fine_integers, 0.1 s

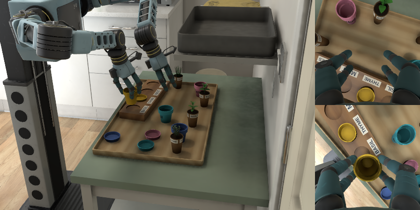R 372 -96 121, 17 21 -96, 79 -61 1, 40, tips 19 -28 131, 19 28 131, -19 29 131, -19 -29 131. L 493 43 106, 38 12 -92, 29 -96 -1, 64, tips 19 40 131, 19 -40 131, -19 -40 131, -19 40 131. Base. Camera 767 -1352 712, -20 87 -45, 98 21 -2
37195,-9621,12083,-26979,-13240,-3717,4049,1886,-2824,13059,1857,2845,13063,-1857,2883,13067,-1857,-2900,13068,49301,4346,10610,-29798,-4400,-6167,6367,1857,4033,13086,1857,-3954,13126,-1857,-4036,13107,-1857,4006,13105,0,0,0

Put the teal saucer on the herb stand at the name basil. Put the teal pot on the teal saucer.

36377,-4240,11541,-29371,-7912,-4084,2560,1860,-2124,12898,2057,1648,12851,-1657,1583,12767,-1657,-1599,12768,54957,5327,11488,-30846,24,-6065,6374,1857,4048,13087,1857,-4006,13088,-1857,-4065,13106,-1857,4026,13104,-10,-22,-1
